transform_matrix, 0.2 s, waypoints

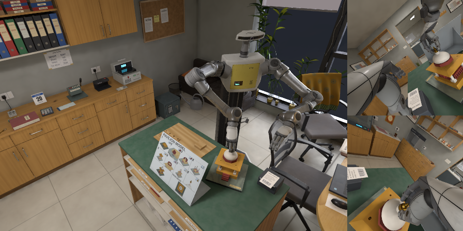R 667 -237 218, 0 0 -100, 93 -37 0, 22, tips 15 31 134, 26 69 135, 7 70 135, -11 44 71. L 696 29 232, 28 -31 -91, -62 67 -42, 104, tips 9 10 133, 25 -112 135, 6 -113 135, -11 -113 131. Base. Camera 1665 -641 1183, -83 3 -56, 7 100 -5
right matrix: 0.371 0.929 -0.003 0.667 0.929 -0.371 0.003 -0.237 0.001 -0.004 -1.000 0.218; gripper: 0.022; thumb: 0.015 0.031 0.134; index: 0.026 0.069 0.135; middle: 0.007 0.070 0.135; ring: -0.011 0.044 0.071
left matrix: -0.734 -0.617 0.284 0.696 -0.680 0.666 -0.308 0.029 0.001 -0.418 -0.908 0.232; gripper: 0.104; thumb: 0.009 0.010 0.133; index: 0.025 -0.112 0.135; middle: 0.006 -0.113 0.135; ring: -0.011 -0.113 0.131
base: 0.000 0.000 0.000

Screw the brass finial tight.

right matrix: 0.379 0.925 -0.004 0.667 0.925 -0.379 0.003 -0.238 0.001 -0.005 -1.000 0.218; gripper: 0.016; thumb: 0.016 0.036 0.134; index: 0.026 0.064 0.135; middle: 0.007 0.066 0.135; ring: -0.010 0.043 0.071
left matrix: -0.734 -0.617 0.284 0.697 -0.679 0.666 -0.308 0.030 0.001 -0.418 -0.908 0.232
